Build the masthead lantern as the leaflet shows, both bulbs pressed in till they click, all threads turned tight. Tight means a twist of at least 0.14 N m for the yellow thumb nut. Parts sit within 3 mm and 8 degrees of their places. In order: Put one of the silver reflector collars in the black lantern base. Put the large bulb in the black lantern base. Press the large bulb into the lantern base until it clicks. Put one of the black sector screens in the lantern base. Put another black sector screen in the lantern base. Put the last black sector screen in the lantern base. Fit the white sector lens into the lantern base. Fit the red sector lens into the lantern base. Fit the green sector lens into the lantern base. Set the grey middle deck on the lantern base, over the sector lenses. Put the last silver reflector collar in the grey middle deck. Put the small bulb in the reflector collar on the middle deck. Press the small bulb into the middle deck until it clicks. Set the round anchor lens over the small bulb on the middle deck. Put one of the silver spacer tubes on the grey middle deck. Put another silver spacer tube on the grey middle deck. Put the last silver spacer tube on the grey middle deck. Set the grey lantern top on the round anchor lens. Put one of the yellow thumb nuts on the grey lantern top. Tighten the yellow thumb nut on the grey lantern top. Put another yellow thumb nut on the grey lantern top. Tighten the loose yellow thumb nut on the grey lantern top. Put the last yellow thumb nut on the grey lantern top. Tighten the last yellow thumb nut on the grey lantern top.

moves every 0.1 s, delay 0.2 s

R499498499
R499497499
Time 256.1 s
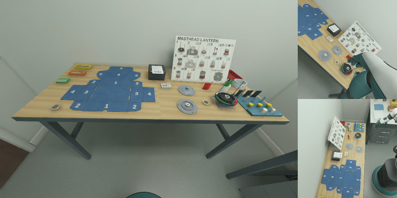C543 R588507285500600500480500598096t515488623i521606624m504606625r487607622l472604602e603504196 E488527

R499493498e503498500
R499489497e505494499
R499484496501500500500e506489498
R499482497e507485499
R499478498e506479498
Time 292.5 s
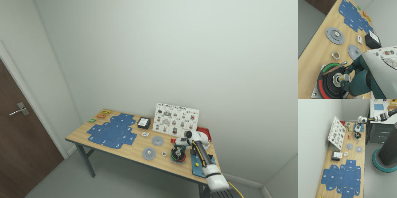C527 R554677374502600506415498553006t515533624i515562625m507545562r490543556l478542551e567626281 E488527

R499503499
hold
hold
hold
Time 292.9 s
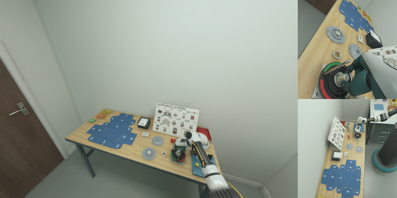C527 R554680374502600506415498553006t515533624i515562625m507545562r490543556l478542551e566626282 E488527

hold
Rt501508498i502491498
Rt500503499i500496499
Rt500499500i500501500
Rt500497500i500503500
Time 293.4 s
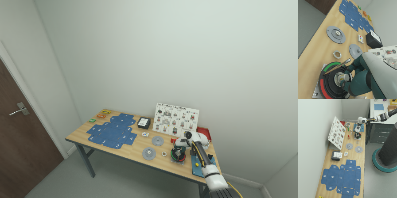C527 R554680374502600506415498553006t516533624i516562626m507545562r490543556l478542551e566626282 E488527

Rt500496500i500504500
hold
Rm500499503r500498502l500499502
Rt500499500m500498507r500499504l500499503
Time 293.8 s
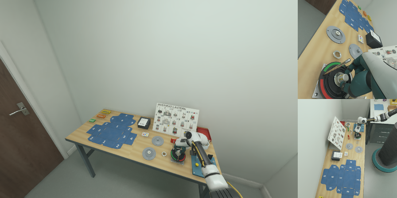C527 R554680374502600506415498553012t515529624i515565626m507545562r490543556l478542551e566626282 E488527

Rt500499500m499499508r500498507l501497504
Rm499500505l501499505
R499497499m500501504r500500504
R499490499m500500502r500500502l500500503
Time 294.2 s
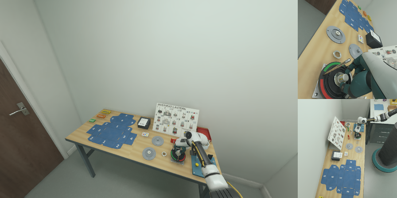C527 R554680374502600506415498553013t515527624i515567626m506543569r490541561l479539555e566626282 E488527

R499482499m500500502r500500502
R499483498m500500502l500500502
R499490498m500500502r500499501
Rr500499501
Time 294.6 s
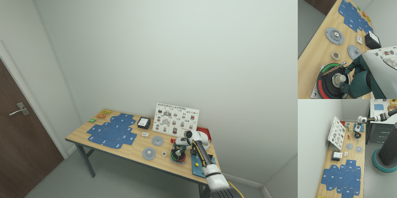C527 R554676374502600506415498553013t515527624i515567626m506544572r490541565l478539559e567626282 E488527

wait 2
Rt500505500i500494500
hold
R499499499t500505500i501494500
Rt500504500i501494500
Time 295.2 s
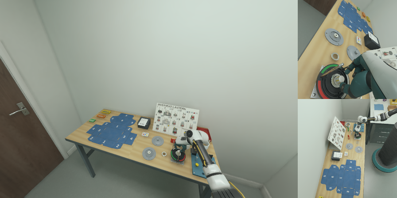C527 R554675374502600506415498553011t515528624i515565626m506544574r490540566l478539560e567626281 E488527

Rt500504500i501494500
Rt499504500i500494500
Rt499504500i500494499
Rt500504500
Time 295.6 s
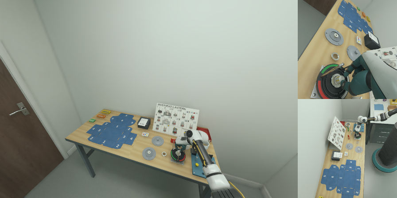C527 R554675374502600506415498553001t515534624i516557626m506544574r490540566l478539560e567626281 E488527

Rt500505500i500497500
Rt500505500
Rt500502499
Rt501507497i501492497m500500499r500500499l501500499
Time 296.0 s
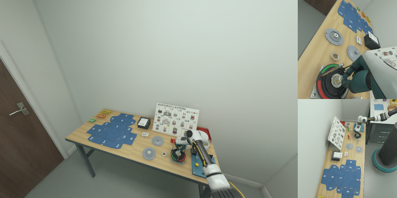C527 R554675374502600506415498553000t515539625i517552625m506544574r490540566l478539560e567626281 E488527

R499500499t501505498i501494498m500500497r500500497l501500497
R499502499
R499504498m500500497r500500497l500500497
R499505498m500500497r500501498
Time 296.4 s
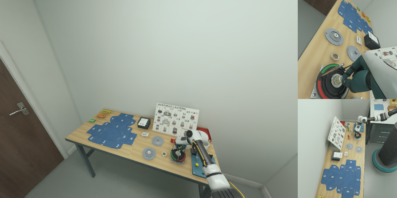C527 R554675374502600506415498553000t515540624i517551625m506544573r490540565l479539558e567626281 E488527

R500506497l500501498
R500509497t501508498i501492498r500501499
R500511496m500500499r500501499
R499514496m500500499r500501498l500500499
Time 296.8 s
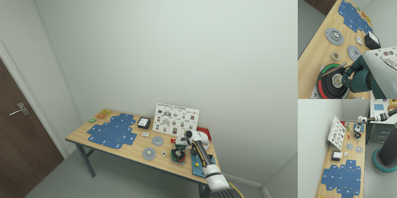C527 R554676374502600506415498553000t514540624i517552626m506544569r490541561l479540555e567626282 E488527

R499515496i501492497m500500498
R499515496
R500512496
R500507497t503510497i502492497
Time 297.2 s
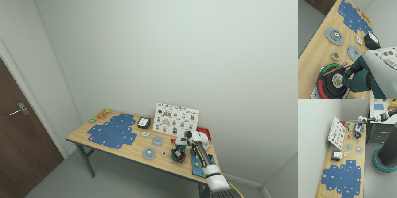C527 R554677375502600508415497553000t513540624i517551625m506544567r490542560l478540554e567626282 E488527

R500502498m500501499r499501498l500501499
R500496499t502508498i501493498r500500499
R500493499
hold
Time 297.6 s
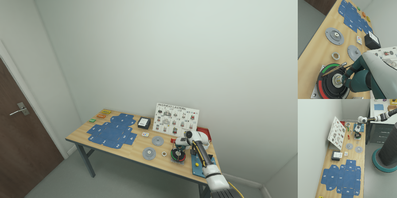C527 R554677374502600506415498553000t514540625i518550625m506544566r490542558l478541553e567626282 E488527

R499495499t502505499i500499500m500499503r500499503l501499502
Rt502506499m500499505r500499504l501498504
Rt502507498i501497499m500499505r500499504
Rt502509497i501494498m500500502
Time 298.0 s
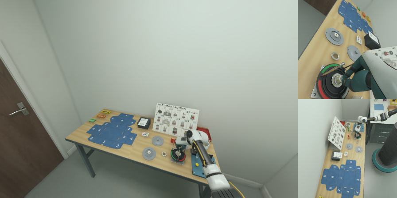C527 R554675374502600506415498553000t514539625i517550625m506544567r490541560l479540554e567626281 E488527

Ri501494498r499500500
Rt501505499i500497499
Rt501504499i500499499m500500501r500500501
Rt501504499i500499500m500500502l500500501
Rt501503499i500501500m500500502r500500502l500500502
Rm500500502r500500502
Rt501505498i500498499m500500501r500500501
Rt501503499i500501500
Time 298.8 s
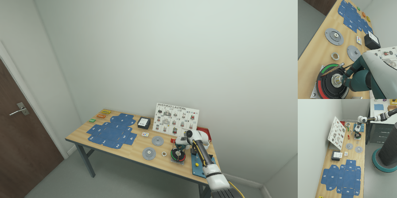C527 R554675374502600506415498553000t514539625i517551625m506544573r490540564l479539558e567626282 E488527

hold
Rm500500501r500500501
hold
hold
hold
Rt501503499
hold
hold
Rt501504499
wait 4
R500485497500501500500t501503499i500502500
R503472494500502500500t501498499i499507501
R511463483499506501500t501491499i499514501
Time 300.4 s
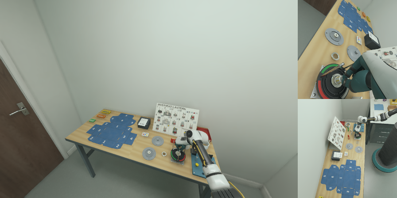C527 R554675374502600506415498553000t514539625i517550625m506543574r490540566l479539559e567626281 E488527

R519466470498510501500t501488499i498519501l500500501
R526479457496515502500t500491500i499512499
R531494450496518503500i499505499
R534506457495521505500
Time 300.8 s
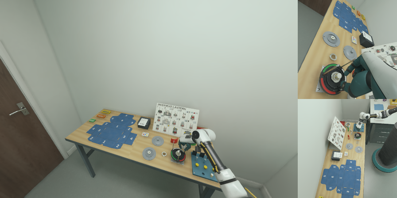C527 R560662366501600504421499561010t515529624i516564626m506544574r490540566l478539559e578625274 E488527

R536511472495523505500
R539515500495526506500t500501500
R543519525495529506500
R540519545496529506500
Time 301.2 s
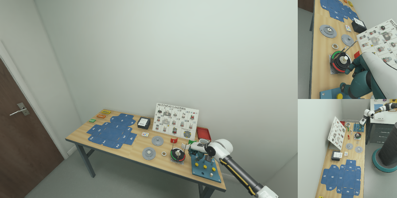C527 R573665352496600498442499582013t514527624i515566625m506544574r490540566l478539560e600613256 E488527

R535517554497526506500
R525512550499520505500
R517508539499514503500
R508504523500508501500
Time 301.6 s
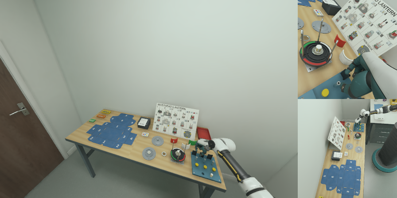C527 R589672368485599497477500597012t514528624i515566625m506544574r490540566l478539560e593618265 E488527

hold
R498499500500501499500
hold
hold
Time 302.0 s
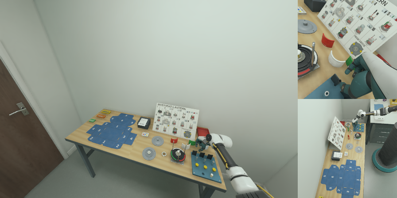C527 R592675376482598498487500599012t514528624i515566625m506544574r490540566l478539560e585618276 E488527

R498509500
R497520500500501500500
R497527499500502500500
R498524499
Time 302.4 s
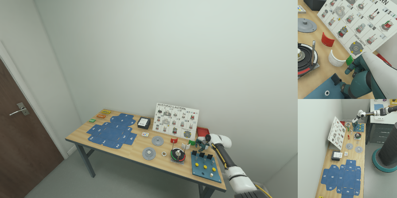C527 R592677377483598497487500599012t514528624i515566625m506544574r490540566l478539560e584619277 E488527

R498515498
R499504499
hold
hold
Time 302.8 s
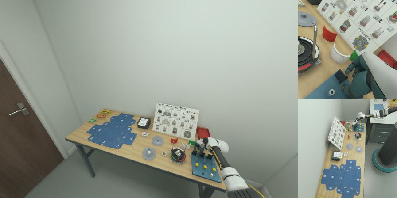C527 R592686377483598498489500599012t514528624i515566625m506544574r490540566l478539560e579620279 E488527

hold
hold
hold
R499498498
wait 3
Rt501504500i500496500
hold
Ri500496500
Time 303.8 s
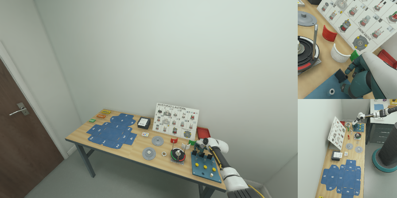C527 R592686376483598498489500599012t515528624i515566625m506544574r490540566l478539560e579621279 E488527

Rt500503500i500496500
Ri500496500
Rt500503500i501496500
Rt500503500i501496500
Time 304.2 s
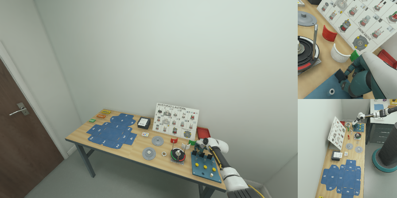C527 R592686376483598498489500599005t515533624i515561626m506544574r490540566l478539560e579620279 E488527

Rt500503500i501496500
Rt500503500i500495500
Ri500497499
Rt500506498i501493497m500500498r500500498l501500498
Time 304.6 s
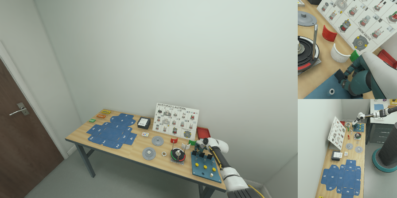C527 R592686376483598498489500599000t515535624i516557626m506544574r490540566l478539560e579620279 E488527

Rt501509497i502491496m500500497r500500497
R499492499m500500497r500500497l501500497
R499481499t501510497i501490497m500500497r500500497
R497466500500502500500m500500497r500500497l501500497
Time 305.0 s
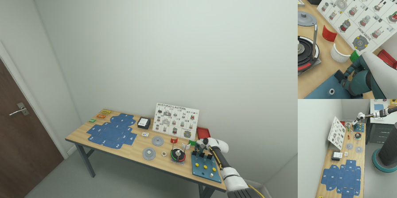C527 R592686376483598498489500599000t515536624i517556625m506544572r490540564l479539558e579620279 E488527

R492450501500506500500m500500497r500500497
R482446503500514500500m500500497r500500497l500500498
R470450507500524500500m500500497r500501497l500500498
R459459509500532500500
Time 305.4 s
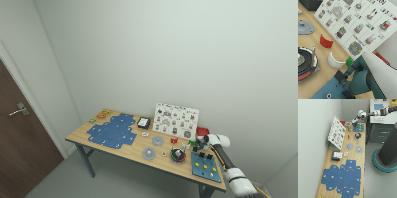C527 R590671377483599499494500600000t515536624i516555626m506544568r490540560l480539555e583620276 E488527

R455470509500537500500m500500497r500501498l500501498
R453477506500540500500
R454480497500542500500
R457480486500543500500m500501498r499501499l500501499
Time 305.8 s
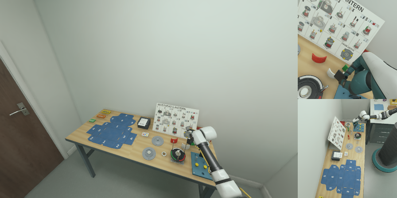C527 R575657381484599506538500593000t515536624i516555626m507544565r490541558l479540552e574626275 E488527

R462480473500544500500
R466480464500543500500
R471483460499540500500
R474486463499535500500
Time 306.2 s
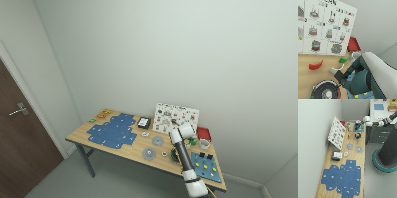C527 R560649374490598515583500556000t515536624i516555626m507545563r490542556l478541551e548633279 E488527

R481495473499525500500
R488504483499515500500
R494506492498507500500
hold
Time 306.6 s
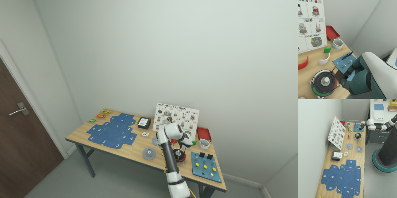C527 R552645362497598519599500516000t515536624i516555626m507545563r490542556l478541551e530634278 E488527

R499499499
hold
hold
hold
hold
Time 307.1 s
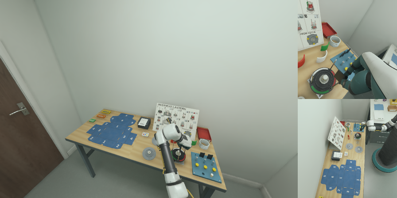C527 R551647361498599517599500513000t515536624i516555626m507545563r490542556l478541551e528634277 E488527

R499498499502503499500
R499498498503505499500
R499498498503506499500
R499499498503506499500
R499501499
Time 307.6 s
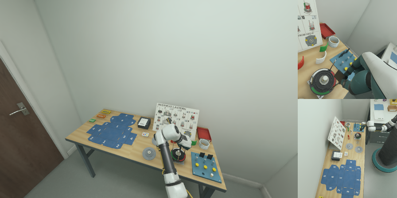C527 R551647361499598519600499508000t515536624i516555626m507545563r490542556l478541551e528634277 E488527

R499504499501502500500
R500504499
R500504499
R500504499
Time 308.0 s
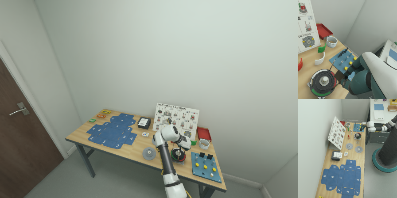C527 R551648361501598522600498503000t515536624i516555626m507545563r490542556l478541551e527634276 E488527

R499505499
R499504499
hold
hold
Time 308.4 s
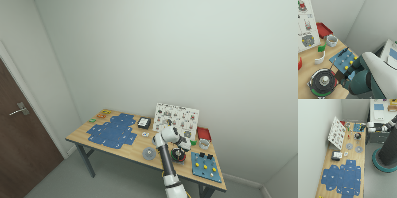C527 R551651361501598522600498503000t515536624i516555626m507545563r490542556l478541551e527635276 E488527

hold
R499509498
R499521499
R499531499
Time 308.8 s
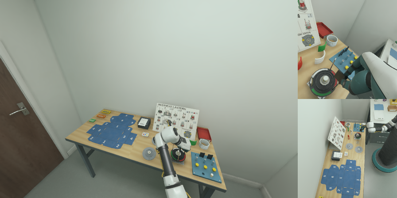C527 R551651361501598522600498503000t515536624i516555626m507545563r490542556l478541551e527635275 E488527

R500533499t503510497r500501499l500501500
R500535499
R499534499
R499530499
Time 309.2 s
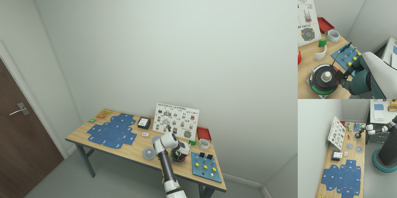C527 R551664361501598521600498503000t516536624i516555626m507545563r490542556l478542551e528636272 E488527

R499525499
R499514499
R499504499
hold
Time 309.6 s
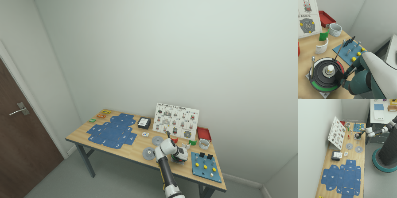C527 R551676361501598521600498503000t516536624i516555626m507545563r490543556l478542551e529638270 E488527

Rt500510497
hold
Rt500505498i501495498
Rt501500500i500499500
Rt501498500i500502500
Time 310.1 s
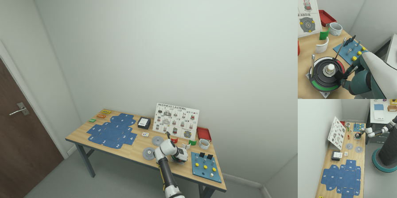C527 R551677361501598522600498503000t515536624i516555626m507545563r490543556l478542551e529638269 E488527

Rt501496500i500504500
Rt500495500i499507499m500500502r500499502l500499501
Rm500497504r500497503l501498505
Rt499499500m500500505r500498506l500499503
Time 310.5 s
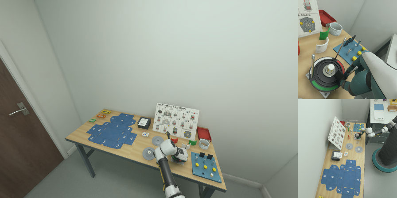C527 R551677361501598522600498503003t516533624i516557626m507545563r490543556l478542551e529638269 E488527

Rm500498506r500499504l501498503
Rm500500507l501498503
Ri500499500r500500502
R499491499m499501503r500500502
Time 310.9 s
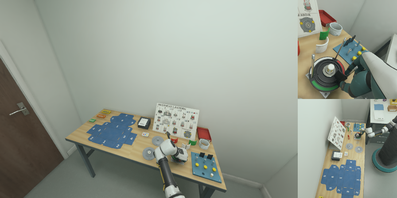C527 R551677361501598522600498503009t515530624i515564625m507543568r490540561l478540555e529638269 E488527

R499480498m499501502r500500502l500500502
R497473491r500500502
R495475480m500500501r500500502
R497483475500497500500r500500502
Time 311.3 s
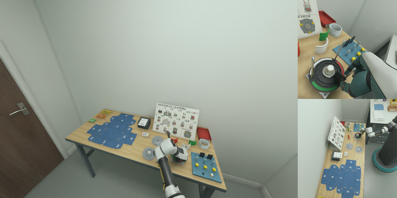C527 R551674361501598522600498503008t515530624i515563625m506543573r490540564l479538558e529638270 E488527

R504490477500493500500
R519497489499485500500
R537502503499476500500
R552505515499468500500
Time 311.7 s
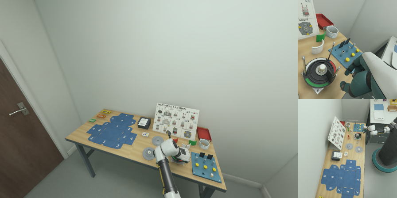C527 R551667353500598522600499508008t515530624i515563625m506543574r490540566l478538559e528640263 E488527

R559507522499464500500
R562507526499462499500
R563507527499461499500
R561507525499461499500
